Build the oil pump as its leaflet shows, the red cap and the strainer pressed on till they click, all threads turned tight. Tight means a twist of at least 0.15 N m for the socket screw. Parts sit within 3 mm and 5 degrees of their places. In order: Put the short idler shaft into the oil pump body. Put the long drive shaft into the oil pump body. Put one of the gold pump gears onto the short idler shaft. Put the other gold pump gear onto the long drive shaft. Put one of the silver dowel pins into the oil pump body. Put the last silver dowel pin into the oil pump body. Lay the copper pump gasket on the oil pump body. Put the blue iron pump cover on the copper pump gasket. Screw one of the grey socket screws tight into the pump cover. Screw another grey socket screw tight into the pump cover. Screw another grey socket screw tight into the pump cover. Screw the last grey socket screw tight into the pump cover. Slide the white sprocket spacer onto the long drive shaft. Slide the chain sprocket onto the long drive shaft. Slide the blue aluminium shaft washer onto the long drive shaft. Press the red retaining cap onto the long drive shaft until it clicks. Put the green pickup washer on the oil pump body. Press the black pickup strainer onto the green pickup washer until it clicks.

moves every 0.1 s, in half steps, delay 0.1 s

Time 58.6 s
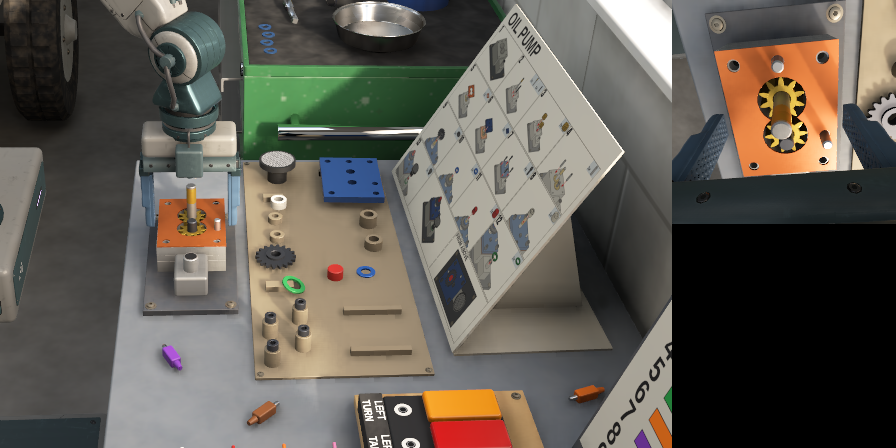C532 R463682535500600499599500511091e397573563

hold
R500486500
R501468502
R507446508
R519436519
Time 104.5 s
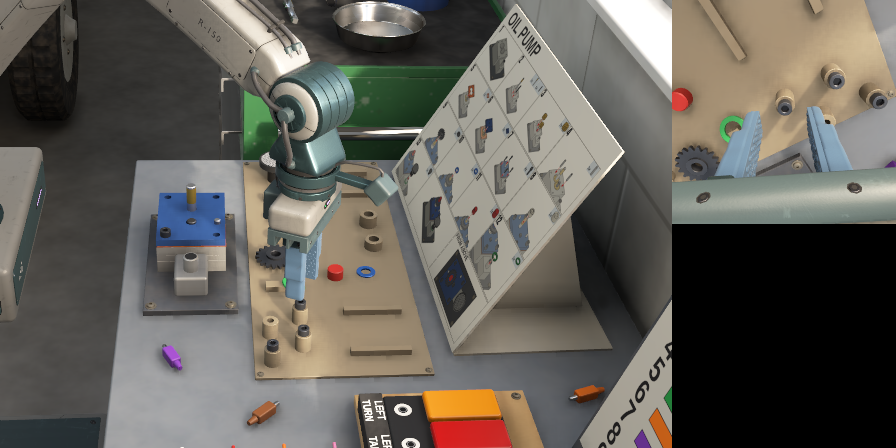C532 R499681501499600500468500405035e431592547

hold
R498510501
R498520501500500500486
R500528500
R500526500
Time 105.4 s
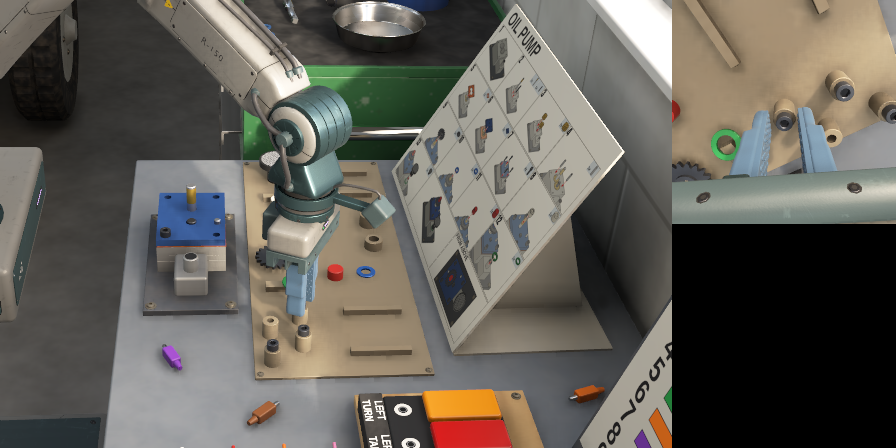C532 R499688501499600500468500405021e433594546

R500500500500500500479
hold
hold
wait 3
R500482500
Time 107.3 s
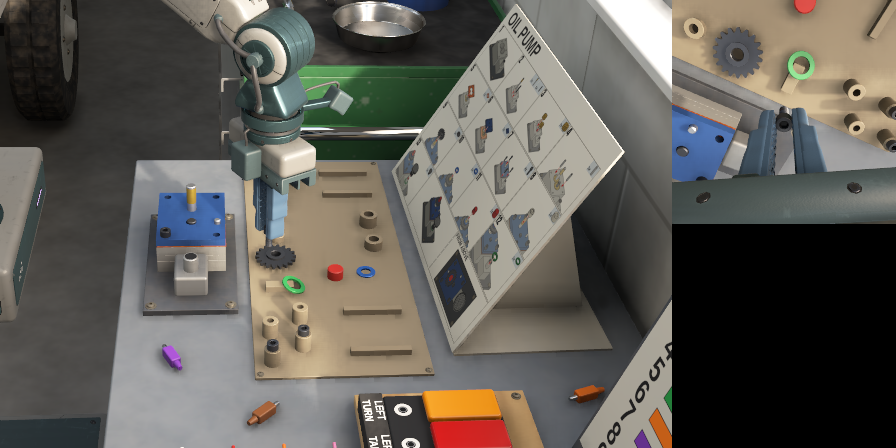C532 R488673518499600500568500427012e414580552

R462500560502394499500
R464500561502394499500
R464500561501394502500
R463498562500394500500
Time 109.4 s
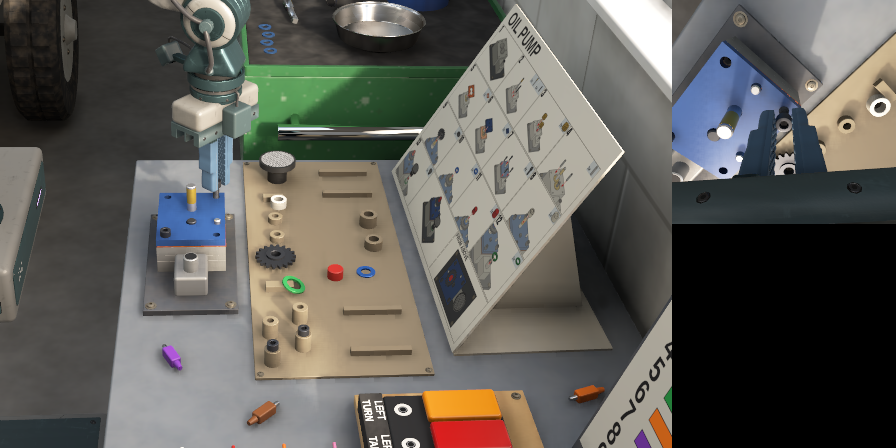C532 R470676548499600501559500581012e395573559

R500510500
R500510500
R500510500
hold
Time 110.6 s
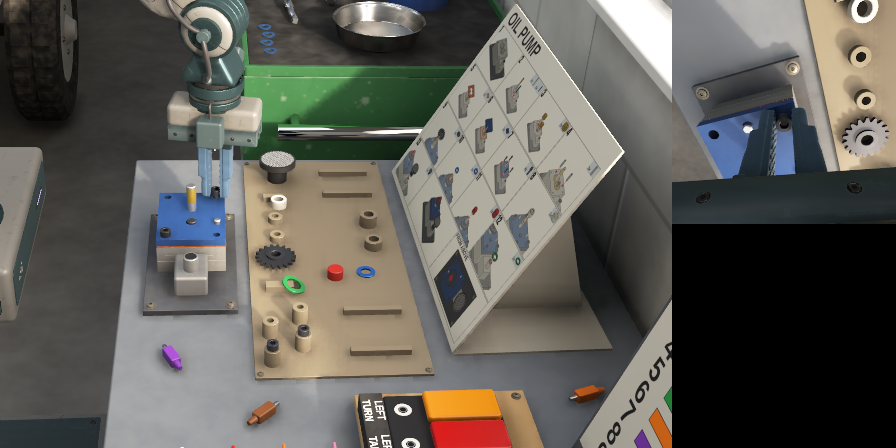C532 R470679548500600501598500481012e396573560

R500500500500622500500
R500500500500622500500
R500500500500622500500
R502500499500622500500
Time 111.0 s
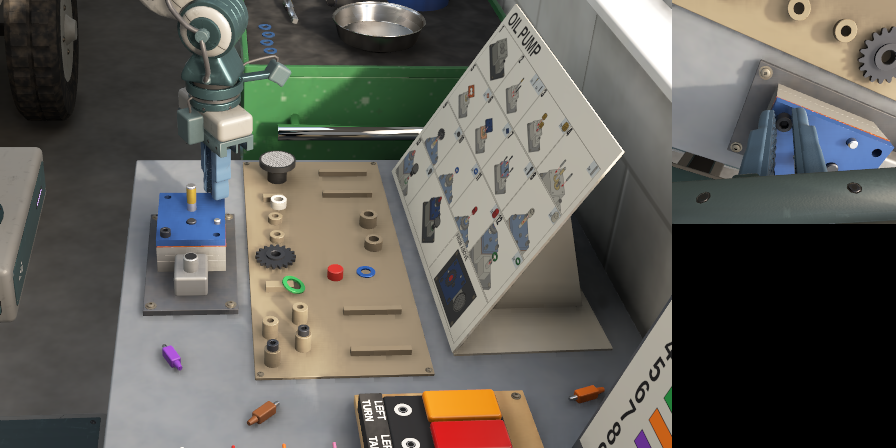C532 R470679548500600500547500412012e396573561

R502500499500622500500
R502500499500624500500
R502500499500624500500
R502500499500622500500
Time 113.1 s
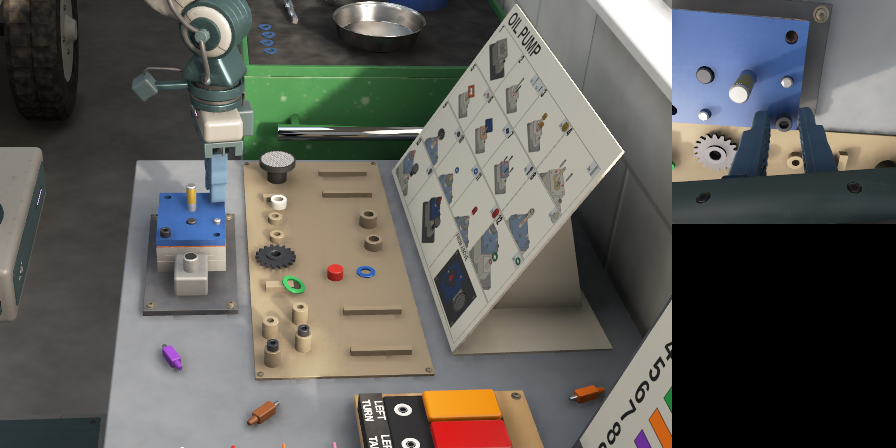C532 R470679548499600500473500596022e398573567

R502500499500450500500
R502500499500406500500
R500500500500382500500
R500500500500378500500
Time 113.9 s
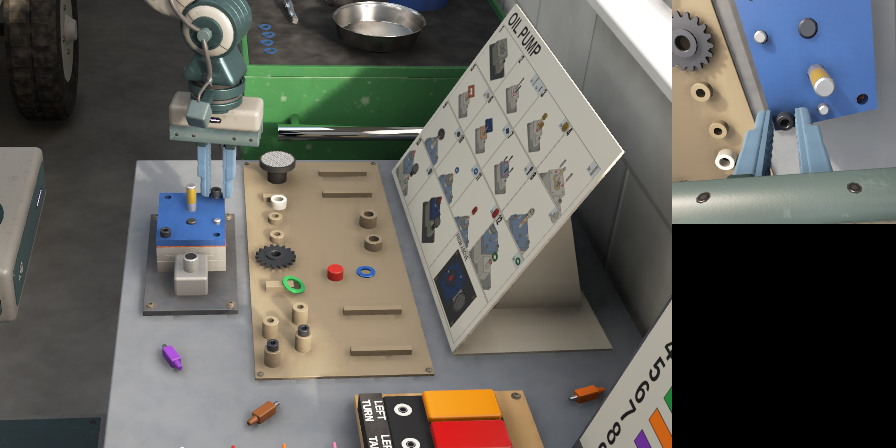C532 R470679548499600499400499494017e398573565

R500500500500378500500
R500500500500378500500
R500500500500376500500
R500500500500376500500
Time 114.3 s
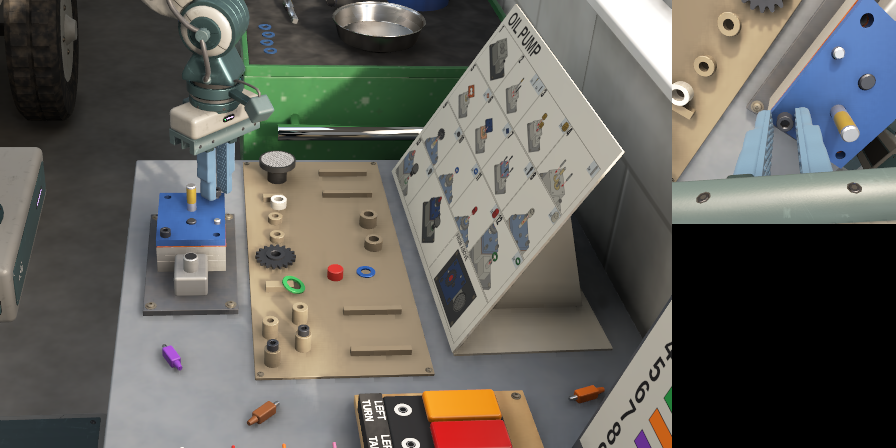C532 R470679548500600499442500418017e397573563

R500500500500378500500
R500500500500378500500
R497500499500378500500
R499500498498378501500
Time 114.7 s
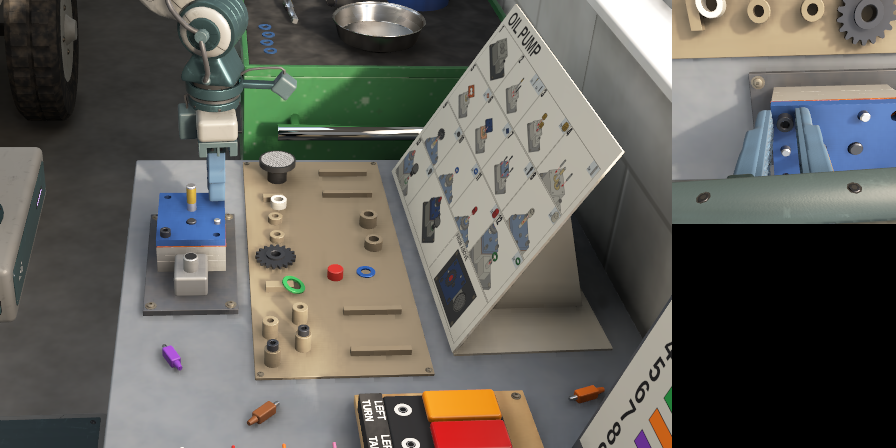C532 R470679548501600500528500404017e397573562

R499498498500378500500
R500500500500378500500
R500500500500378500500
R500500500500378500500
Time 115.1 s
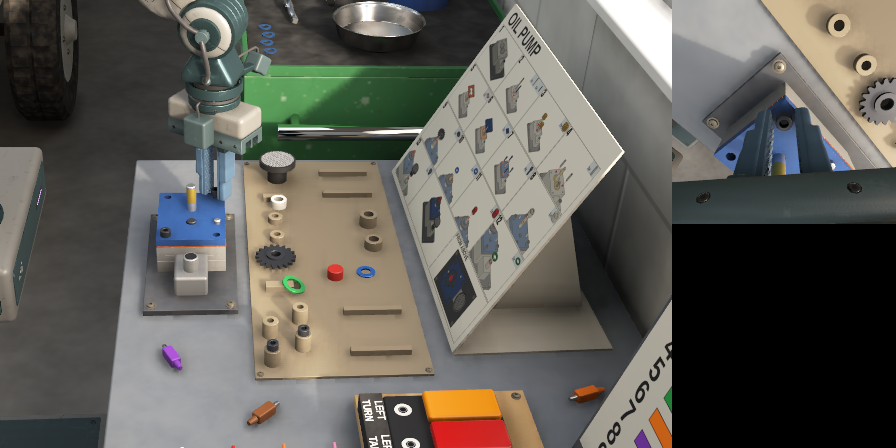C532 R470679547500600501592500462017e396573561

R500500500500378500500
R500500500500378500500
R502500499500378500500
R502500499500386500500
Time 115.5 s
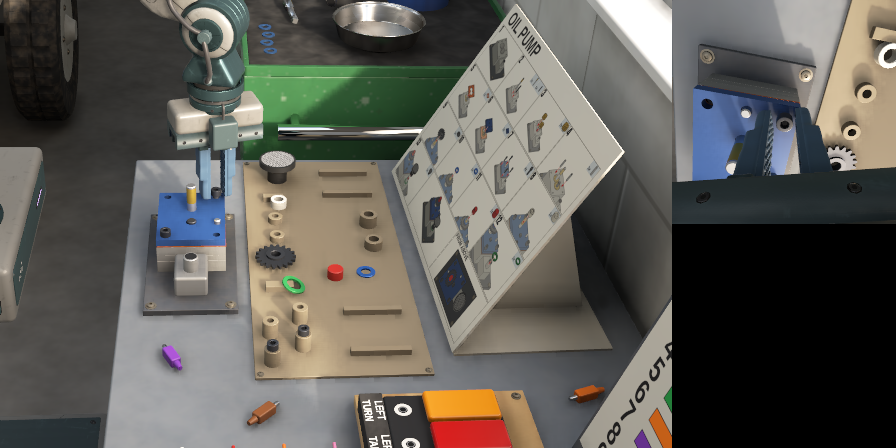C532 R470679548499600501588500548017e397573560

R500500500500426500500
R500500500500472500483
hold
hold
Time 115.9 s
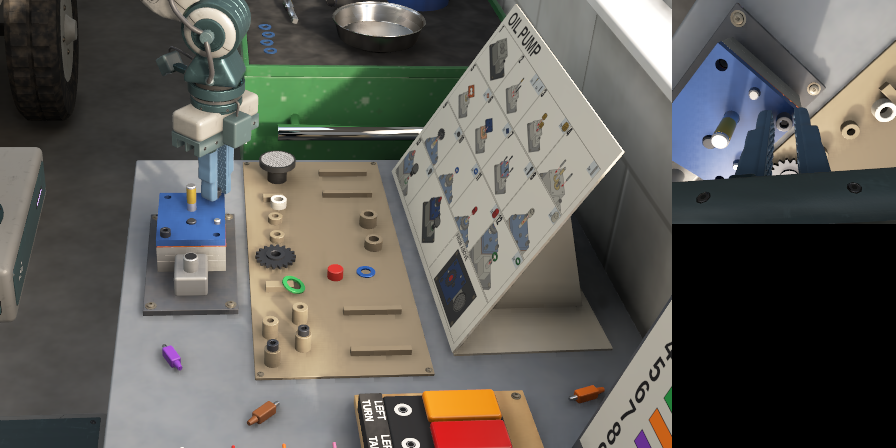C532 R470679548499600501559500581012e397573559

hold
R500500500500508500500
R500500500500550500500
R500500500500596500500
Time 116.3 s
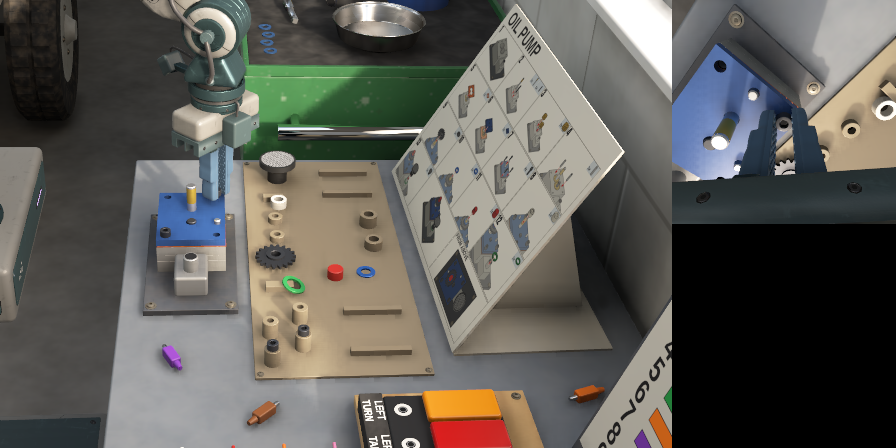C532 R470679548499600501564500577012e397573559

R500500500500618500500
R500500500500620500500
R500500500500622500500
R500500500500622500500
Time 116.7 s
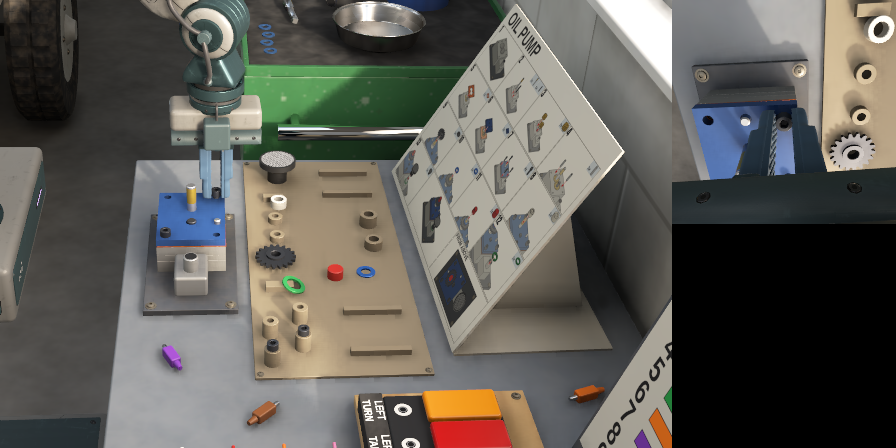C532 R470679548500600501600500504012e397573560

R500500500500622500500
R500500500500622500500
R500500500498622501500
R500500500498622501500
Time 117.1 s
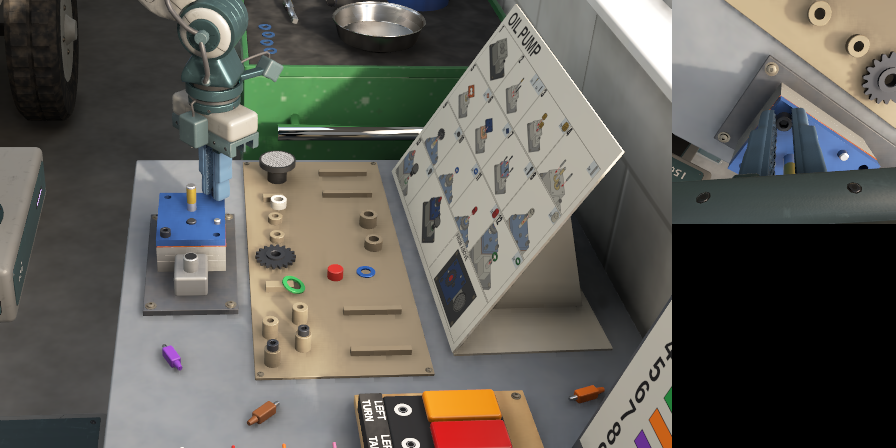C532 R470679548500600501565500424012e397573561

R501500502500622500500
R501500502500624500500
R501500502500624500500
R500500500500622500500
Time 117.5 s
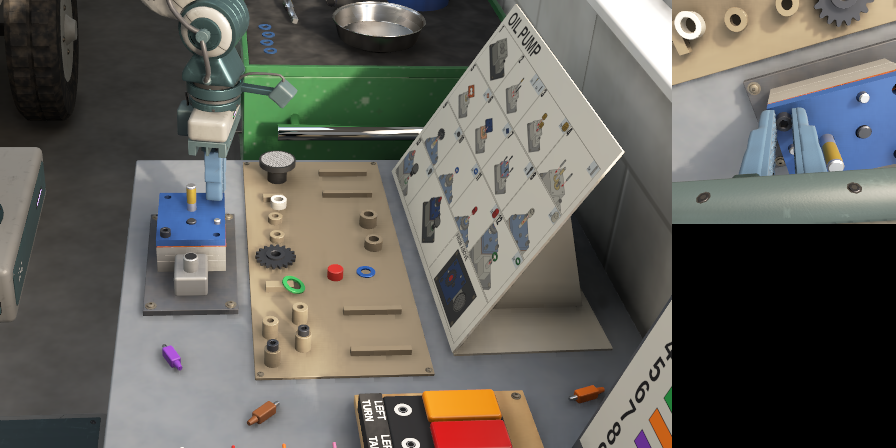C532 R470679548500600499481499402012e397573563

R500500500500622500500
R500500500500622500500
R500500500500622500500
R502500499498622501500
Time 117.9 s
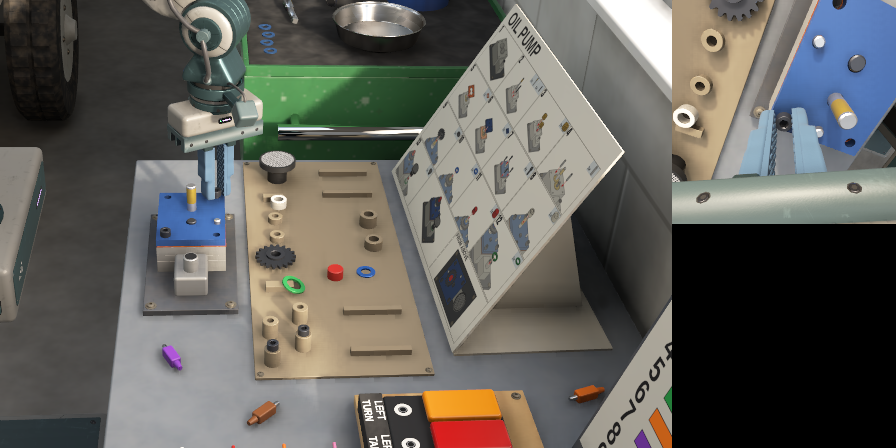C532 R470679548499600499412499453012e398573564

R502500499498622501500
R502500499500622500500
R502500499499622498500
R500500500499622498500
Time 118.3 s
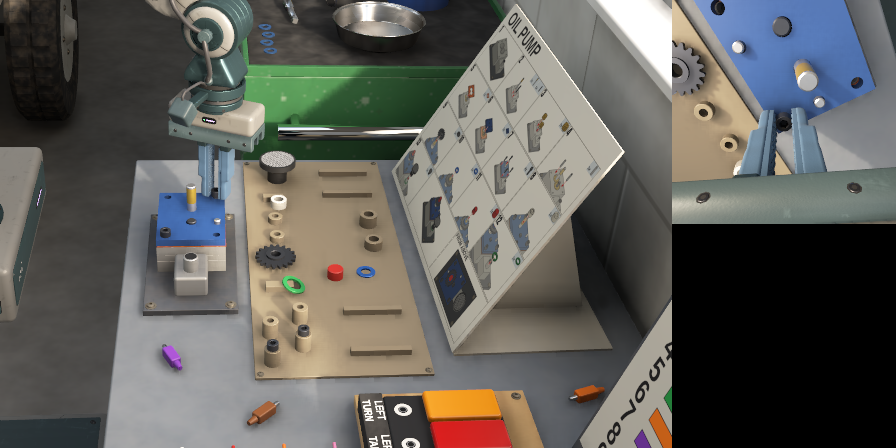C532 R470679548498600500408498540012e399573566

R500500500499624498500
R500500500500616500500
R500500500500572500500
R500500500500526500500
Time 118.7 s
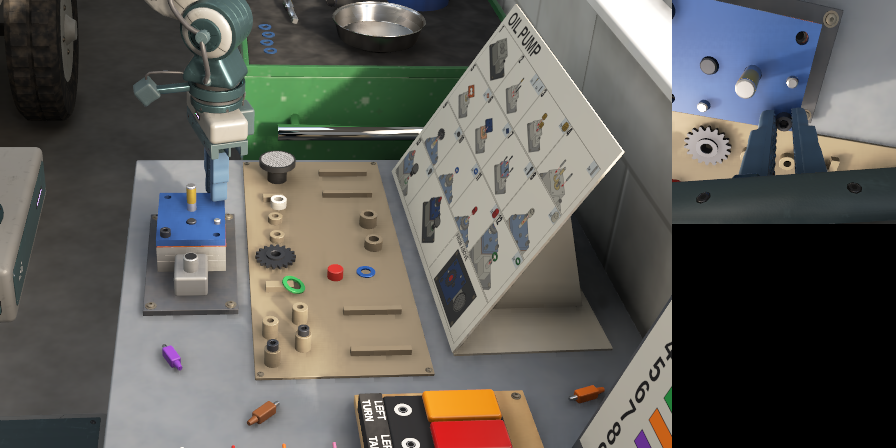C532 R470679548499600500468499595012e399573567

hold
hold
R500500500500500500510
R500500500500500500505
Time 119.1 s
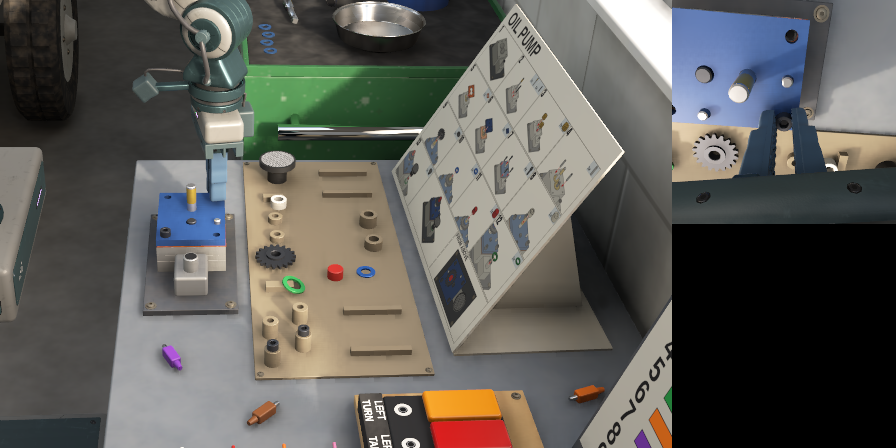C532 R470679548499600500473499596012e399573567

hold
hold
R500500500500474500500
R500500500500426500500
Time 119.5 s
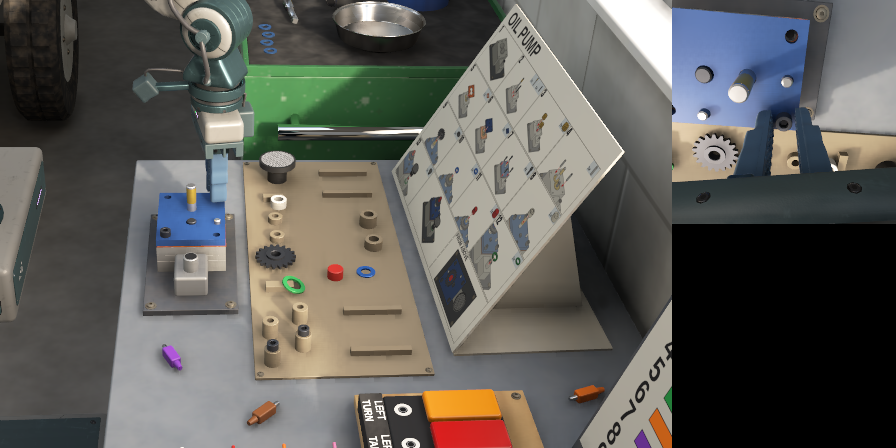C532 R470680548499600500471499596017e399573567

R500498500500392500500
R500498500500380500500
R500500500500378500500
R500500500500376500500
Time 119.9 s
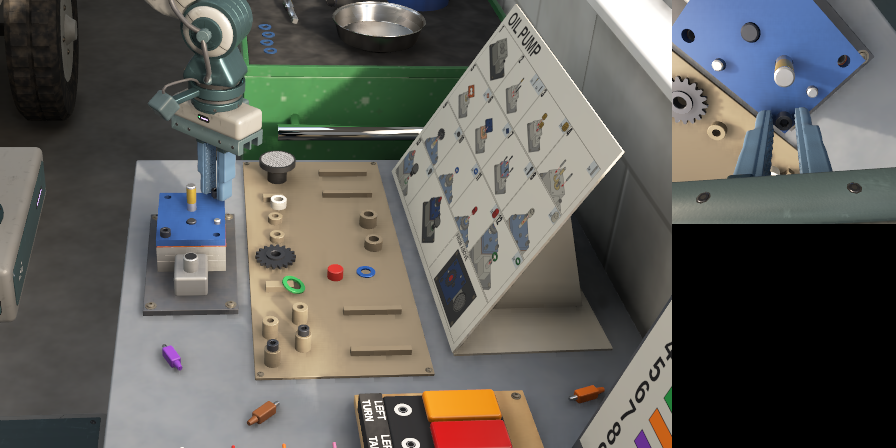C532 R470679548499600499412499548017e398573566

R500500500500376500500
R498500501500378500500
R498500501500378500500
R500500500500378500500
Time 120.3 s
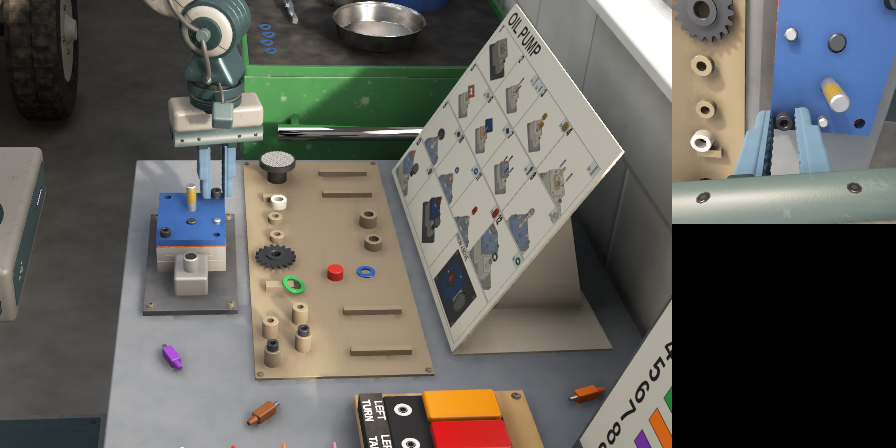C532 R470679548500600499408499461017e398573565

R500500500500378500500
R500500500500378500500
R500500500500378500500
R500500500500378500500
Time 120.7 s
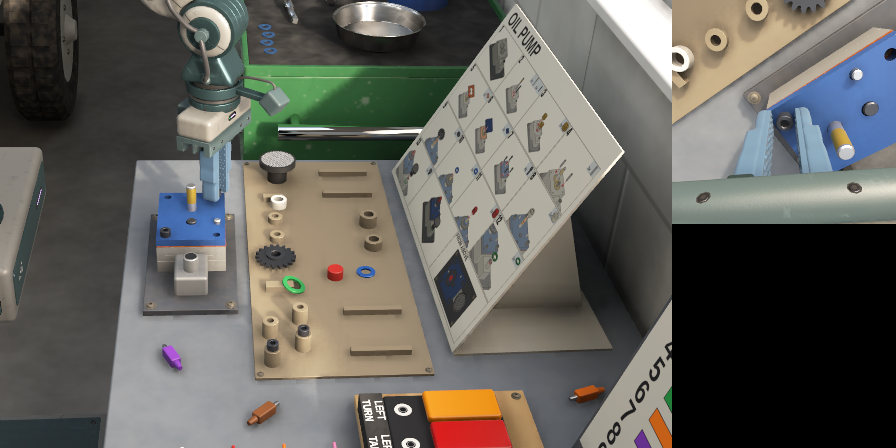C532 R470679548500600500473500404017e397573563

R499500498500378500500
R499500498500378500500
R500500500500376500500
R500500500500376500500
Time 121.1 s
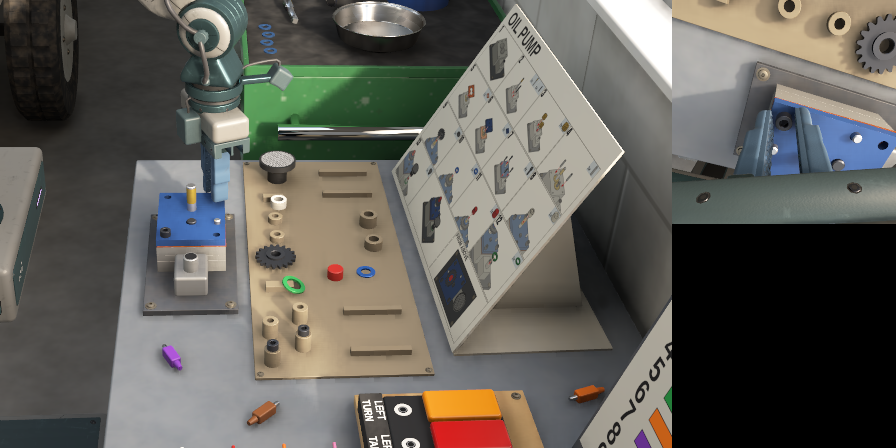C532 R470679548500600501558500418017e397573562

R500500500500378500500
R499500498500378500500
R500500500500378500500
R500500500500378500500
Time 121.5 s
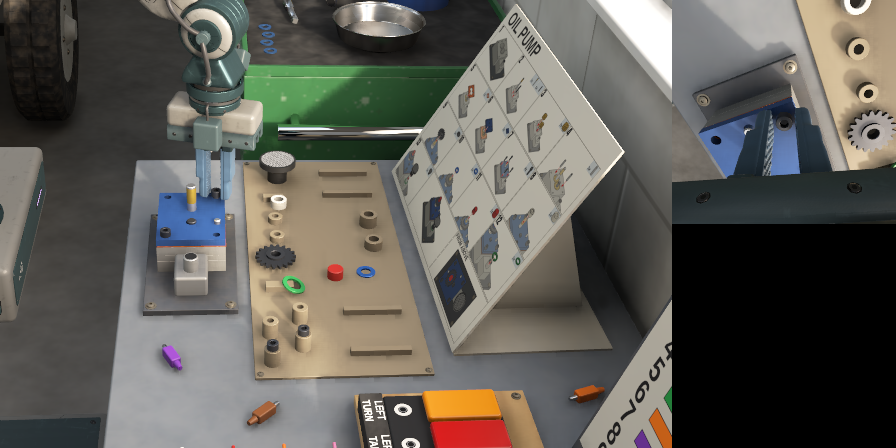C532 R470679548500600501600500495017e397573561

R500500500500378500500
R500500500500378500500
R500500500500404500500
R502500499500452500500
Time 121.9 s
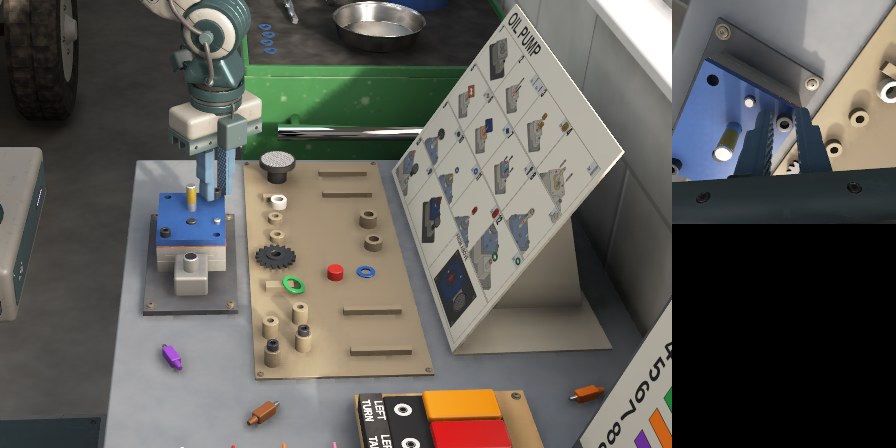C532 R470679548499600501568501573017e397573559

R502500499500486500483
R500500500
hold
hold
R500500500500528500500
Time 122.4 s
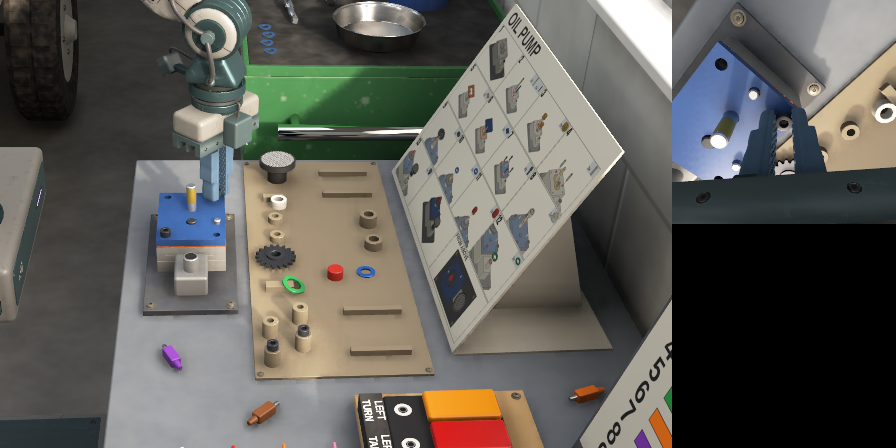C532 R470679548498600500558501581012e397573559

R498500501499576498500
R498500501499610498500
R498500501500620500500
R498500501501622502500
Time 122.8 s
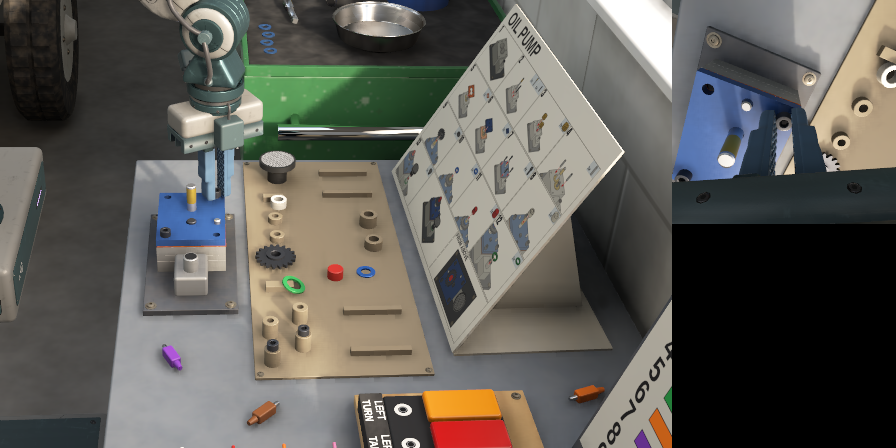C532 R470679548500600500589500546012e397573560

R498500501500622500500
R498500501500622500500
R499500503500622500500
R501500502500622500500
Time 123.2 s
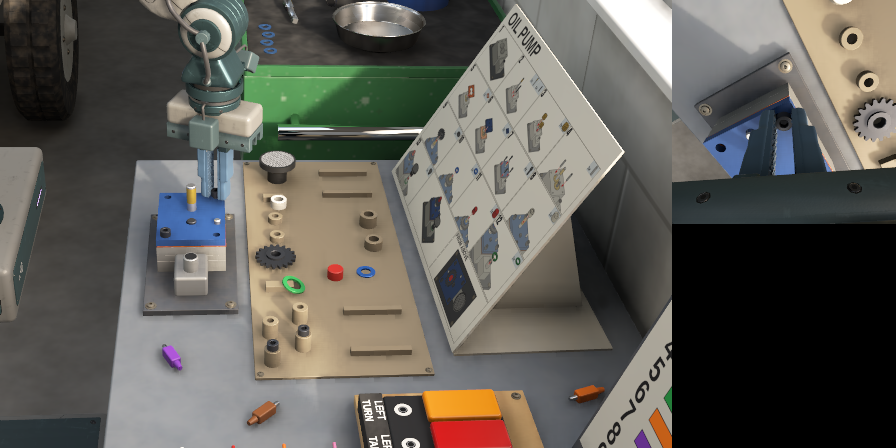C532 R470680547500600500592500460012e397573561

R501500502500622500500
R501500502500622500500
R501500502500624500500
R501500502500624500500
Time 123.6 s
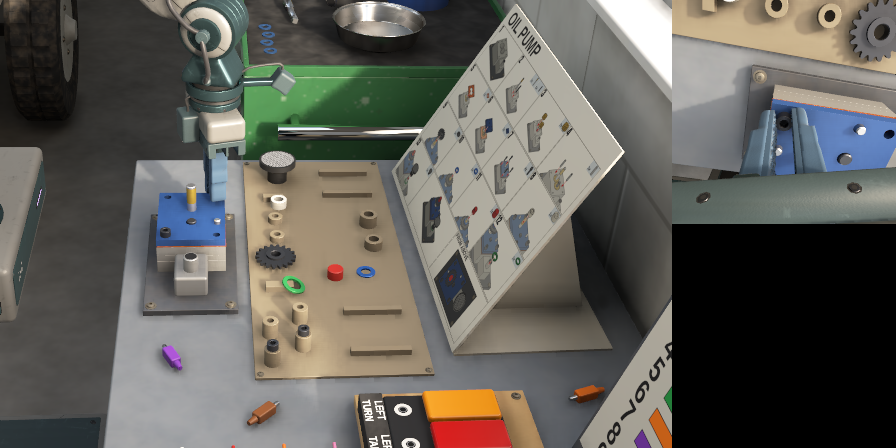C532 R470680548500600499526500403012e397573562

R501500502499622498500
R500500500499622498500
R500500500500622500500
R500500500500622500500
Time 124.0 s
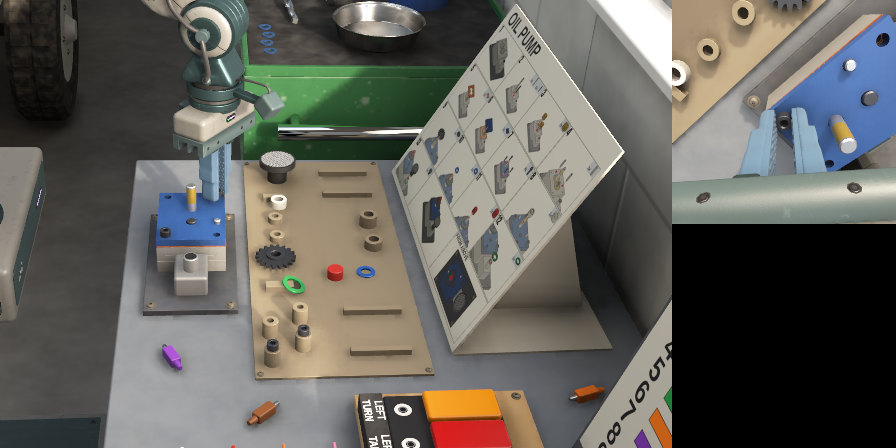C532 R470680548500600499441499420012e397573564

R500500500500622500500
R502500499500622500500
R502500499500622500500
R500500500500622500500
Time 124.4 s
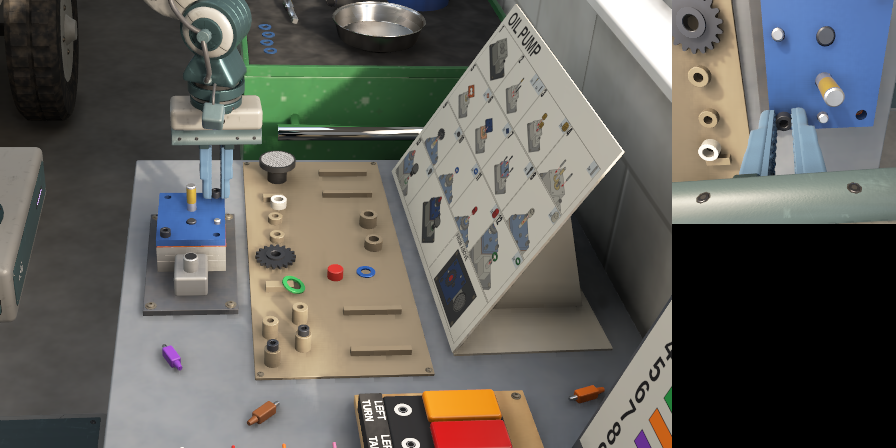C532 R470680548499600499400499496012e398573565

R500500500500622500500
R500500500500622500500
R500500500500624500500
R500500500498596501500
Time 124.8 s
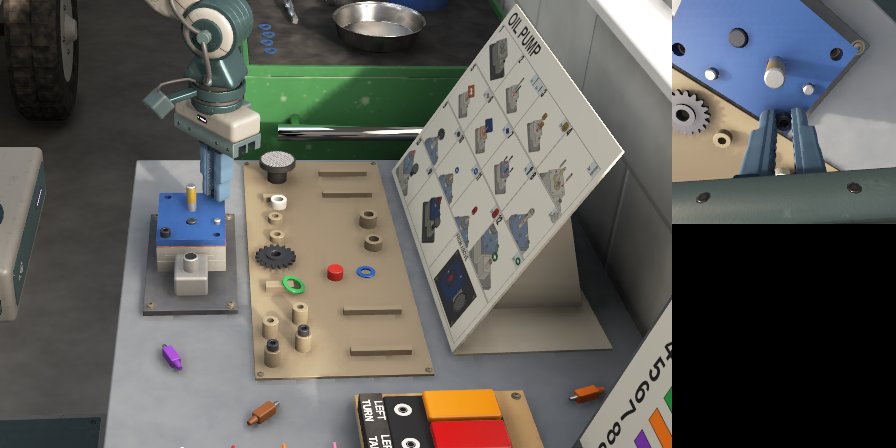C532 R470680548498600500434499575012e399573567

R500500500498548501500
hold
hold
R500500500500500500510
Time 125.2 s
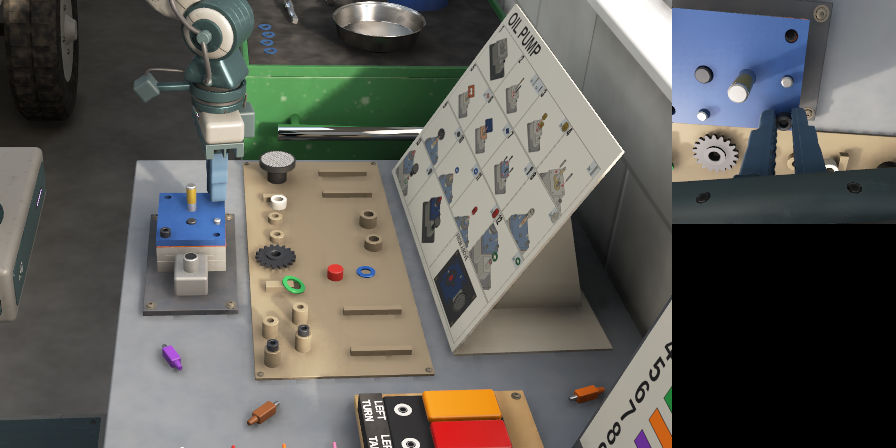C532 R470680548498600500473500596012e399574568

R500500500500500500505
hold
hold
R500500500500492500500
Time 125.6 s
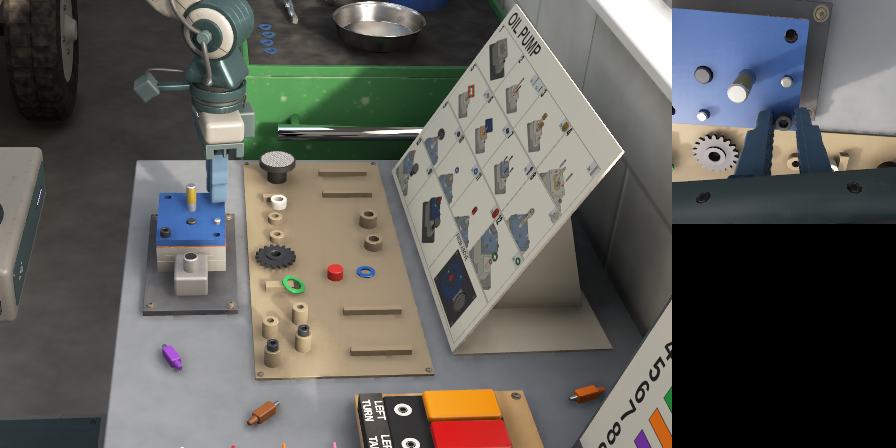C532 R470680548498600500473500596017e399574568

R500500500500450500500
R500500500500404500500
R500500500502382499500
R500498500502378499500
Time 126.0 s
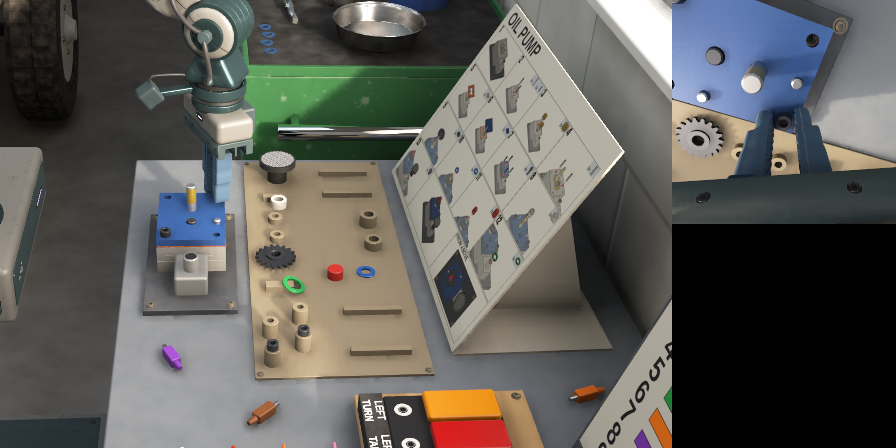C532 R470680548498600499441499581017e399573567

R498498501500378500500
R498500501500378500500
R500500500500378500500
R499500498500378500500
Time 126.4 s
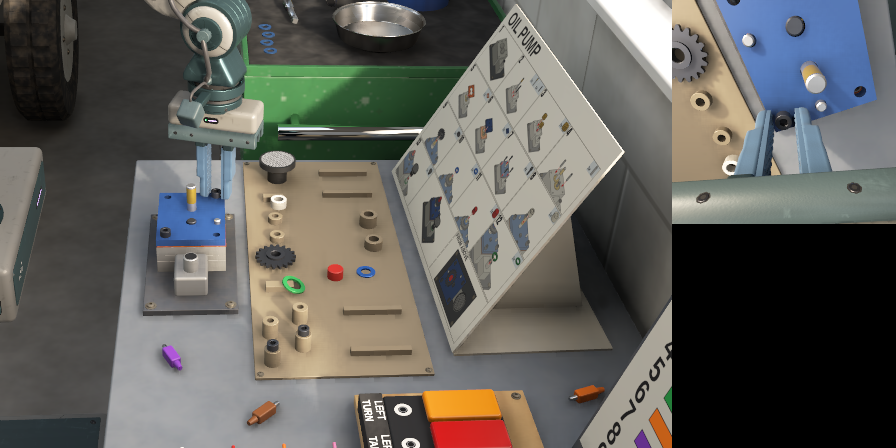C532 R470680548499600499400499505017e398573565

R498500501500378500500
R498500501500378500500
R500500500500378500500
R499500498500378500500
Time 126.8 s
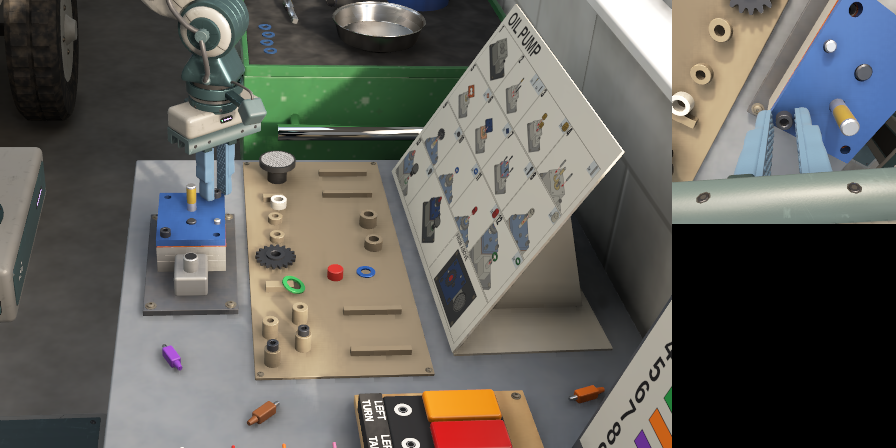C532 R470680548500600499434499425017e397573564

R500500500501378502500
R500500500500378500500
R502500499500378500500
R499500498500378500500
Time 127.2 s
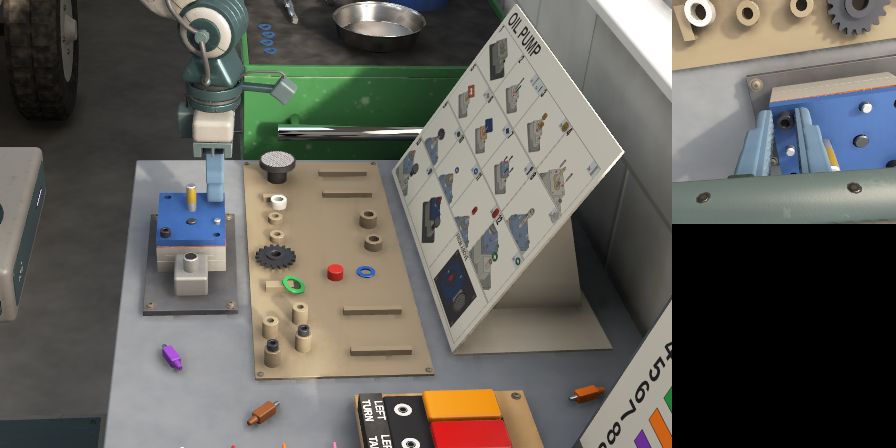C532 R470680548500600500517500401017e397573563

R500500500500376500500
R500500500500376500500
R500500500500378500500
R500500500500378500500
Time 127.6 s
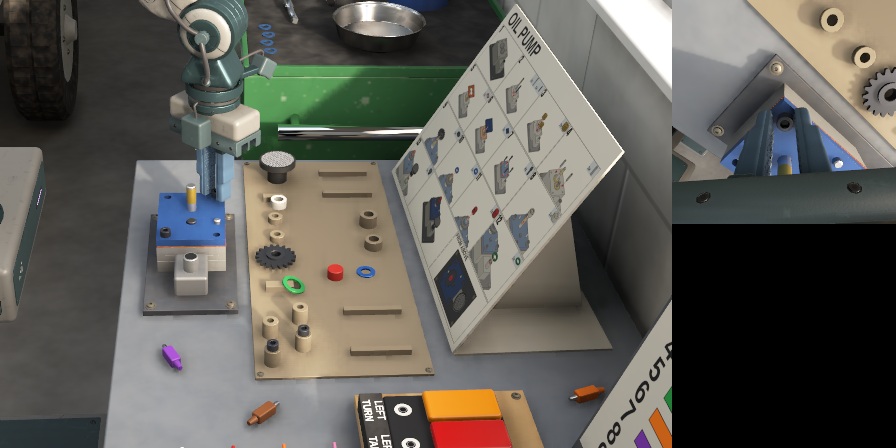C532 R470680548500600501588500452017e397573561

R500500500500378500500
R500500500500378500500
R500500500500378500500
R500500500500386500500
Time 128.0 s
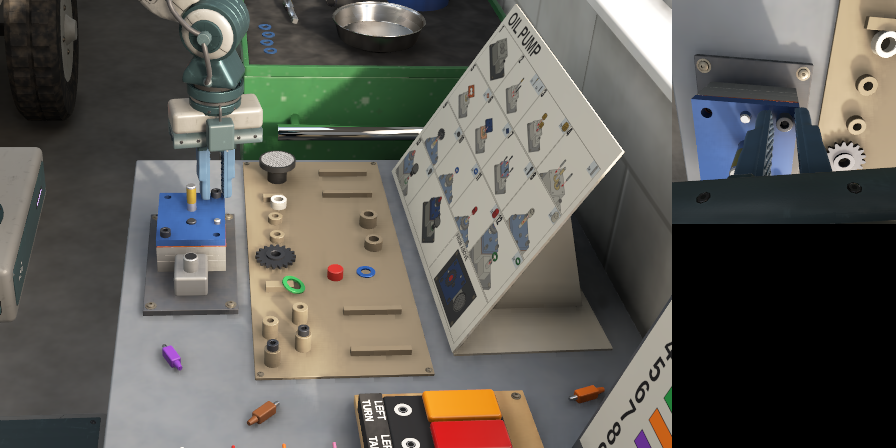C532 R470680548499600501592500538017e397573560

R500500500500428500500
R502500499500472500483
hold
R500500500
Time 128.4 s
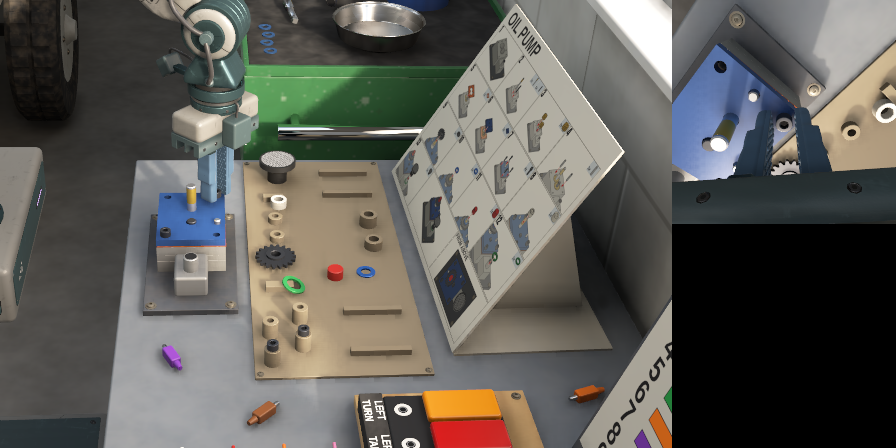C532 R470680548499600500559500581017e397573559

hold
hold
hold
R500500500500508500500
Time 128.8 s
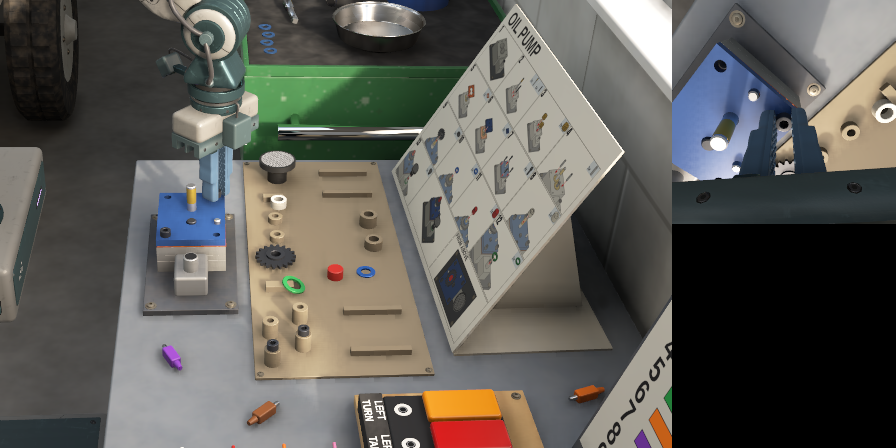C532 R470680548499600500559500581012e397573559

R500500500500550500500
R500500500500596500500
R500500500500618500500
R500500500500620500500
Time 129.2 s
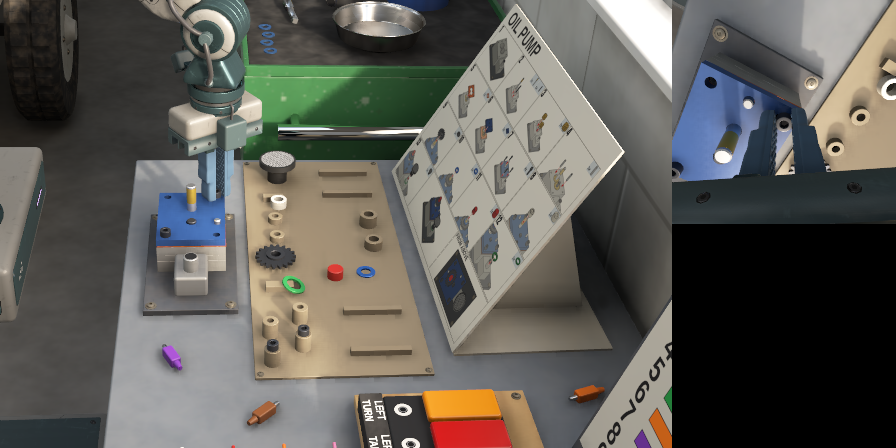C532 R470680548499600501583500555012e397573560

R500500500500622500500
R498500501500622500500
R498500501500622500500
R498500501500622500500
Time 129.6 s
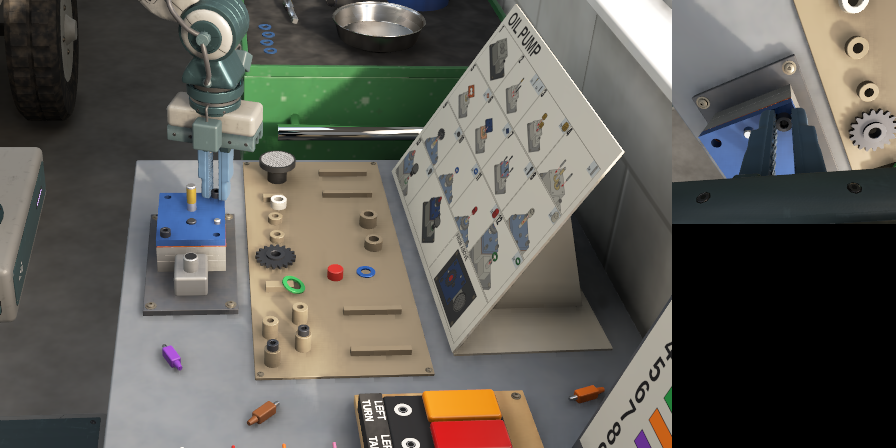C532 R470680548500600501595500470012e397573561

R498500501500622500500
R498500501500622500500
R498500501500624500500
R498500501500624500500
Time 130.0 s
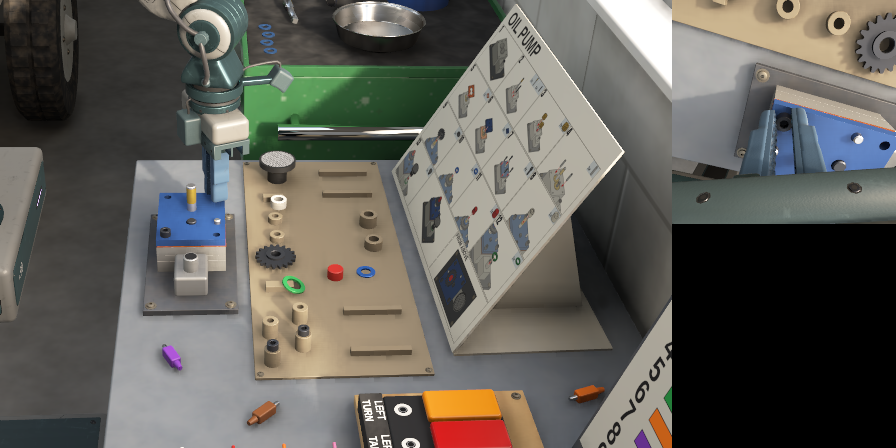C532 R470680548501600500537500407012e397573562

R498500501500622500500
R498500501501622502500
R501500502501622502500
R501500502500622500500
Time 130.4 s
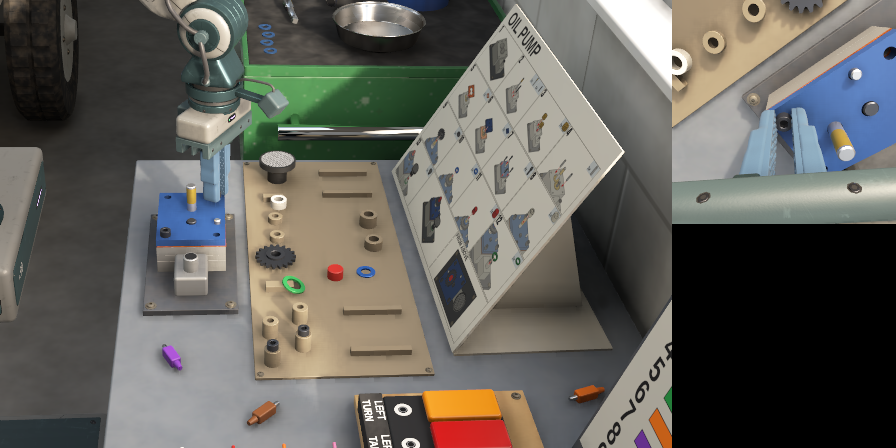C532 R470680548500600499450499413012e397573564

R501500502500622500500
R500500500500622500500
R500500500500622500500
R500500500500622500500
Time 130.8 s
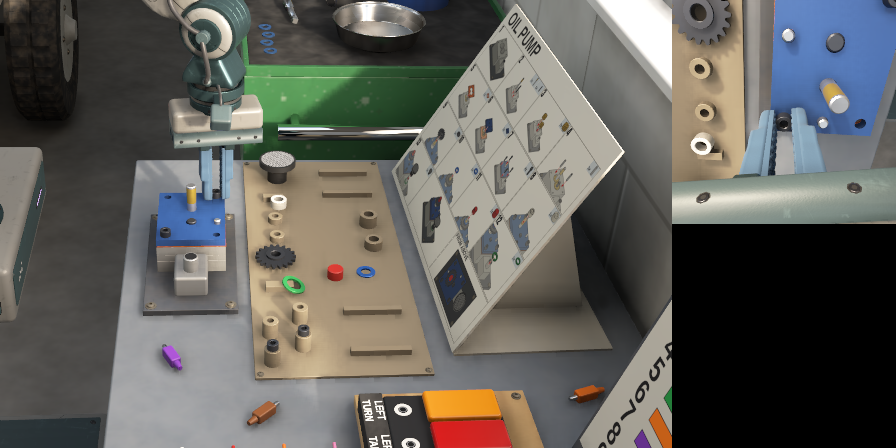C532 R470680548499600499401499485012e398573565

R500500500500622500500
R500500500500622500500
R500500500500624500500
R500500500500614500500
